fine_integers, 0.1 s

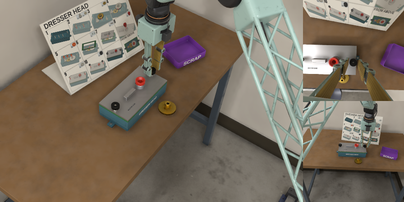R 836 -426 111, 0 0 -100, -10 -100 0, 40. Camera 202 599 1249, 35 -57 -74, -81 -58 7
83628,-42641,11067,-31378,1506,9,3970

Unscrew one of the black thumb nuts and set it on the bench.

83624,-42616,11045,-31379,1495,7,1776
